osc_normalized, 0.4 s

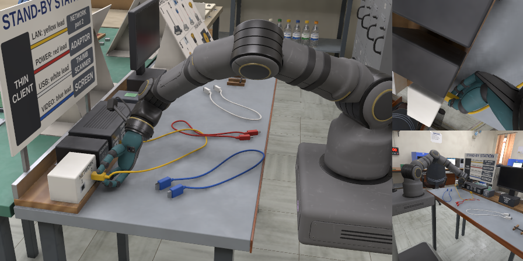R 581 108 40, 40 91 -9, -9 -6 -99, 7, tips 13 29 104, 18 48 106, 2 50 105. Base. Camera 252 924 552, 14 -89 -43, -99 -17 2

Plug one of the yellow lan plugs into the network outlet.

[0.012, 0.001, 0.017, 0.000, 0.000, 0.000, 0.71, -0.031, -0.181, 0.079, 0.007, 0.151, 0.064, -0.009, 0.075, 0.026, 0.000, 0.000, 0.000]
